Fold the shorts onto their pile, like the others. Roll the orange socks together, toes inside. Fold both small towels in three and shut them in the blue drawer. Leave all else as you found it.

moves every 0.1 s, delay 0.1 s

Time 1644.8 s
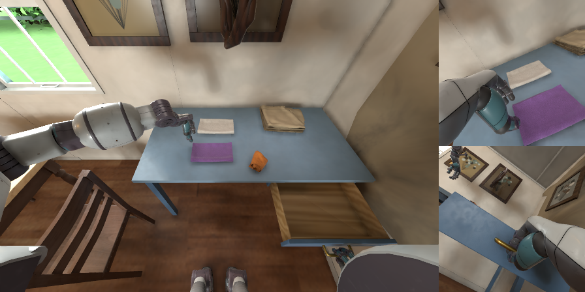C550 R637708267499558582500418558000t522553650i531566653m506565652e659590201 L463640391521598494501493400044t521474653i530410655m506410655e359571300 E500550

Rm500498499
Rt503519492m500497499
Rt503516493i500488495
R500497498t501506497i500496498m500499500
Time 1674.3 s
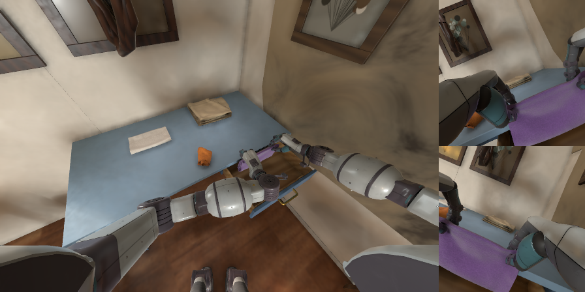C550 R581668395455581537459444572004t522544654i530569656m505568655e657591263 L539668371491581558541556428007t519458653i530433654m506430654e443641290 E500550

R499529502e488520502 L498528502
R498530502e487521503 L498530502
R499531501e487520503 L499531501
R500520501e491514501 L499520501
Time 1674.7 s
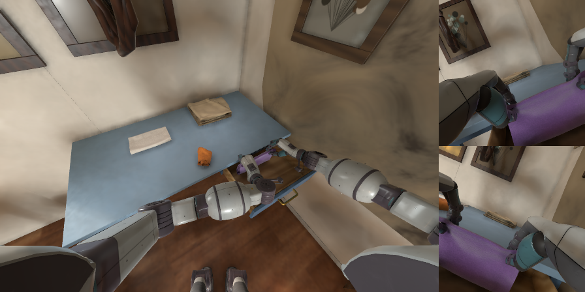C550 R580678396455581537459444572004t522544654i530569656m505568655e652599264 L538678372491581558541556428007t519458653i530433654m506430654e444643287 E500550

Re496505500 L500507501
R500502499
hold
hold
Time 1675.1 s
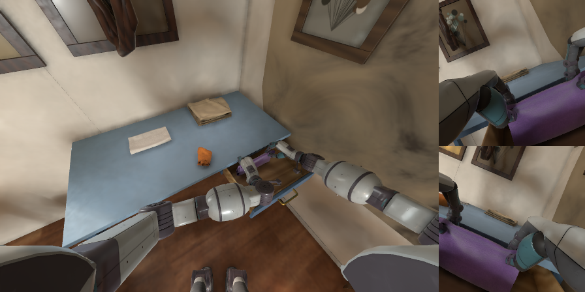C550 R580683396455581537459444572004t522544654i530569656m505568655e649603264 L538683372491581558541556428007t519458653i530433654m506430654e444643286 E500550

hold
hold
L500499500
R500499501 L499499500
hold
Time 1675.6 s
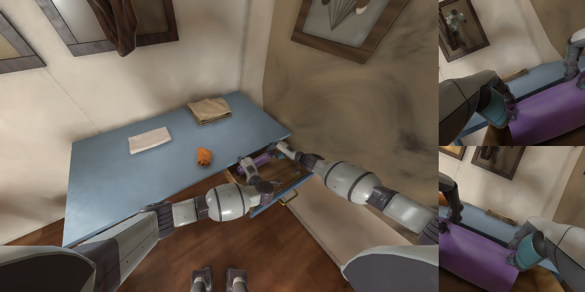C550 R580683396455581537459444572004t522544654i530569656m505568655e649603264 L538683372491581558541556428007t519458653i530433654m506430654e444643286 E500550

hold
L500500500
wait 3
R501505499 L500505499499500500500
R501510498499500499500 L501510498
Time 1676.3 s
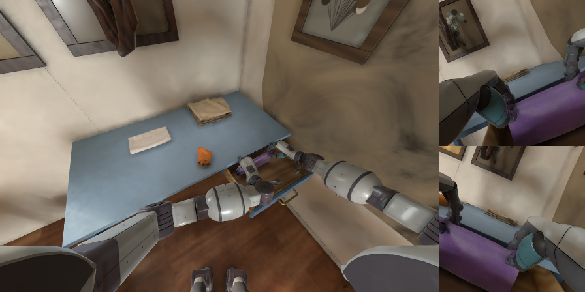C550 R580683396455581537459444572004t522544654i530569656m505568655e649602264 L538683372491581558541556428007t519458653i530433654m506430654e444643286 E500550

R502513497498500498500 L502513496498500499500
R503511497498500498500 L503511495498500499500
R504509494498500498500 L503509494497500498500
R505508492497500498500 L504509491496500498500
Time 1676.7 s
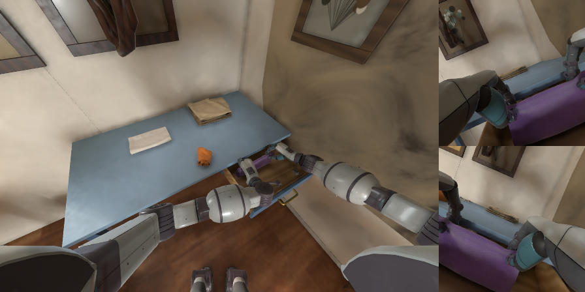C550 R581687395456583536458446573004t522544654i530569656m505568655e649603265 L539687371492582556541554427007t519458653i530433654m506430654e445644284 E500550

R506507489496500498500 L505507489496500498500
R507506488495500498500 L507506487496500498500
R508506487495500497500 L507506487495500497500
R508506488495500497500 L507506487495500497500e502502496
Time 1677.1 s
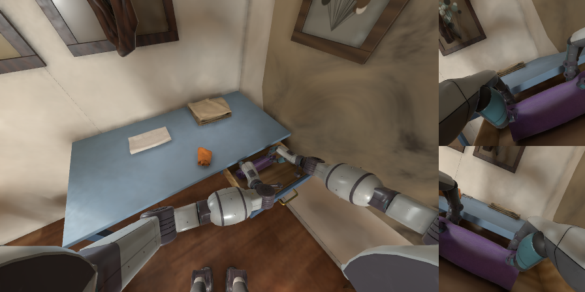C550 R583691391459585531457451576004t522544654i530568656m505568655e651600264 L541690367494585552543549424007t519458653i530433654m506430654e447646282 E500550

R507507489495500497500 L506507489495500497500
R505507492495499497500 L505507492495500498500
R503507495495499498500 L503508495495500498500
R503509497495500498500 L502509496495500497500
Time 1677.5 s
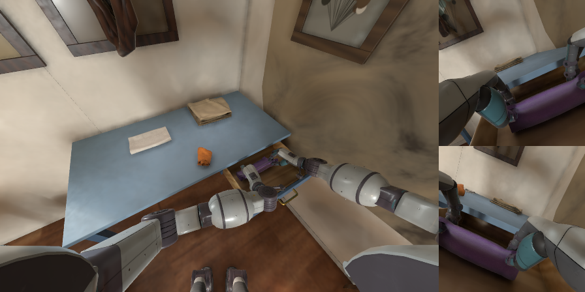C550 R586694386462589526455458579004t522544654i530568656m505568655e653595265 L544693362498589546545542421007t519458653i530433654m506430654e448647280 E500550

R502509497496500497500 L501509497496500497500
R501509498496500497500 L501509498496500497500
R501509499496500497500 L500510498495500498500
R501511499495500497500 L500511498495500497500
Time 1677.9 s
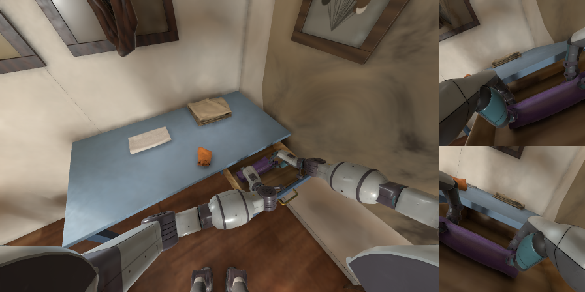C550 R587697385465591521454464581004t522544654i530568656m505568655e653593269 L545697361501591541546536419006t519458653i530433653m506430654e448648278 E500550

R501511500495500497500 L500512499495500497500
R501511500496500498500 L500511500496500498500
R501507500497500498500t501521493 L500507500
L500502499499500499500
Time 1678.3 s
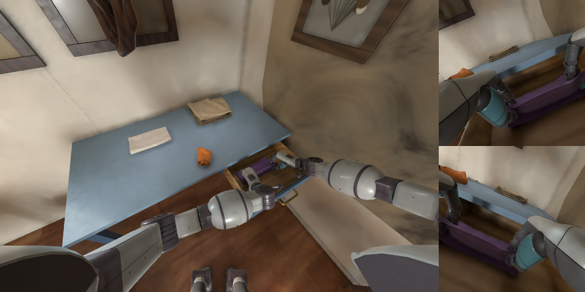C550 R587702384468594515453471583004t522544654i530568656m505568655e652590273 L545702360504594535547529417006t519458653i530433653m506430654e449648277 E500550

hold
R500500500500500500500 L499499500
hold
hold
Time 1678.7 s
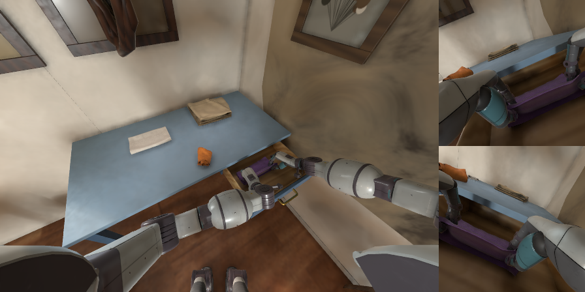C550 R587703384469594514453472584004t522543654i530568656m505568655e652590275 L545702360505594534548528417006t519458653i530433653m506430653e448649276 E500550

R503500496499500500500 L502500497499501500500e499499502
R505501491498500499500 L504501493498501499500e499500500
R506501489497500499500 L505502491e500501498
R505502490497500499500 L504502490498500499500
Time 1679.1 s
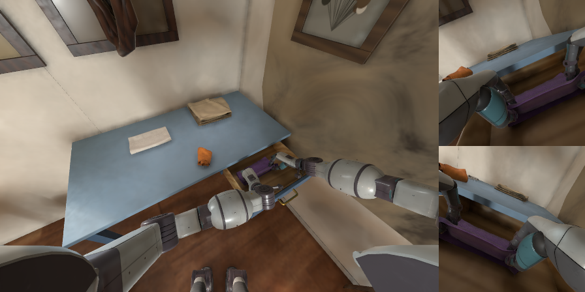C550 R588703382469594513453473584004t522543654i530568656m505568655e653589274 L546703359505594533547527416006t519458653i530433653m506430653e448648277 E500550

R506502492498500499500 L504502492497500499500
R505503493498500498500 L504503493497500498500
R504504494497500498500 L504504493
R503504495 L503505493498500499500
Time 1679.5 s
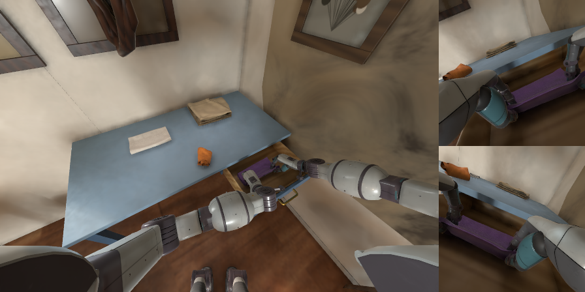C550 R590704379471595510452477585004t522543654i530568656m505568655e654586274 L548704355507595530547523415006t519458653i530433653m506430653e449649275 E500550

R503505495498499499500 L503506494497500499500
R503507494497499499500 L502507495497500499500
R503507496497500499500 L502507495498500498500
R503507498498500499500 L501507497498500498500
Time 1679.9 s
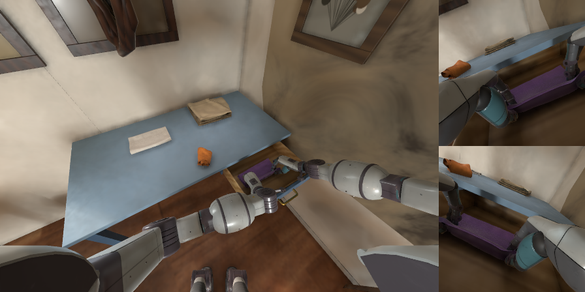C550 R591706376472596506451480585004t522543654i530568656m505568655e654584275 L549706353508596527548520414006t519459653i530434653m506430653e450650273 E500550

R502506498499500499500 L501505498
hold
hold
hold
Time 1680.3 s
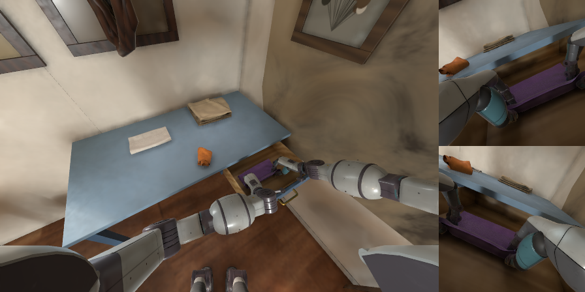C550 R592708376473596505451482586004t522543654i530568656m505568655e654584276 L550708352510596525548518414006t519459653i530434653m506430653e450650272 E500550

R501501499499500499500 L500501499499500500500i499508497
R501501498498500498500t501517495i500490496m501495498 L500501499498500499500t503487497i500505499m500502500
R501501499498500498500t500507498i500499498m501501499 Lt502496499i500496500m500497500
R501501500498500499500t500505499i500501499 L500501500498500499500t502499500i500493501m500496501
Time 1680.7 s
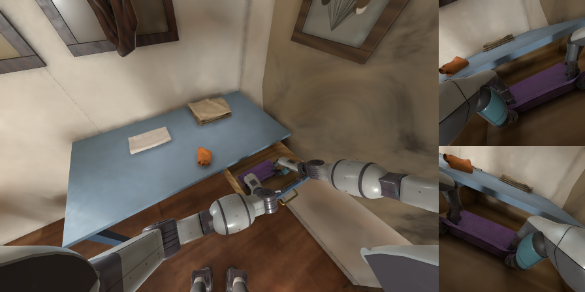C550 R592708375474597504451484586005t522543654i530568655m506568655e654583277 L550708351510597524548516414007t519459653i530433654m506430654e450650272 E500550

R500501501498500499500t499501499i500504499m500504499 L500501500498500499500t502503500i500489501m500493501
R500500501498500499500t499503499i500501499m500501500 L500500501498500499500t502500500i500494501m500496501
R499500502498500499500t499500499i500503499m500504500 L499500501498500499500t501504500i500493500m500494501
R499501501498500499500i500501499m500503500 Lt500502500i500499500
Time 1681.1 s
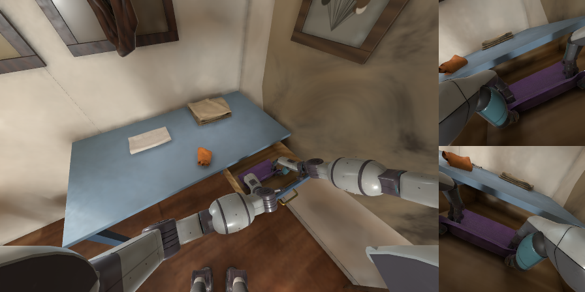C550 R592708375476597501451487586009t522543654i530573655m506571654e654581280 L550708351511597521548513414017t522460653i530423655m506424654e450650272 E500550

R499501501498500499500t499497499i500505500m500507500 L499500501498500499500t500505500i500497500m500493500
R500501501498500499500t499498499i500502500m500504500 Lt500501500i499500500m500496500
R500500502498500499500t499495499i500504501m500507501 L499500502498500499500t500504500i500496500m500493500
R499500502498500499500t500497500i500501501m500506501 Lt500501500i500498500m500496500
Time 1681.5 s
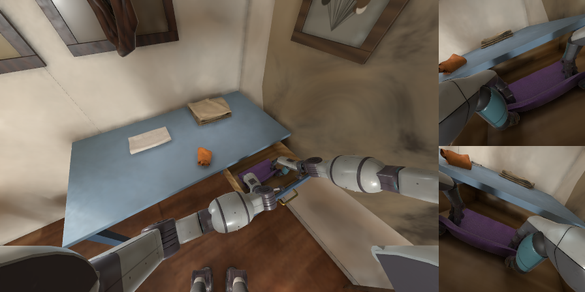C550 R592708375477597499451489587015t521541653i530576654m506576654e653579283 L550708351512597519549511413024t522464653i530420655m506418654e450650272 E500550

R499500502498500499500t500495500i500504500m499509500 L499500502498500499500t500505500i500495500m500493500
R498500502498500499500t501498501i500502500m499506501 L500500502t500502500i500498500m500497500e498498503
R499500502498500499500t500495500i500505499m500508500 L499500502498500499500t500505500i500496500m501495500e498498504
R499500502t500493500i500508500m500510500 L499500502t500507500i500494500m501493500
